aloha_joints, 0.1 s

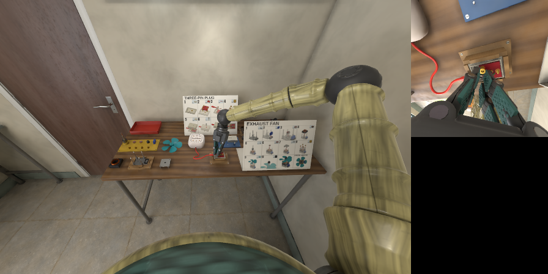R joints 113 32 44 98 127 58 78, 716 -135 72, -23 16 -96, -57 -82 0, 10. Torso joints 703. Camera 134 -8 710, 75 -7 -66, -9 -100 0
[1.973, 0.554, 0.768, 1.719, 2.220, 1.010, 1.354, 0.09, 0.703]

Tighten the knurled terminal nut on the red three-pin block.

[2.026, 0.562, 0.690, 1.771, 2.260, 0.819, 1.780, 0.00, 0.703]
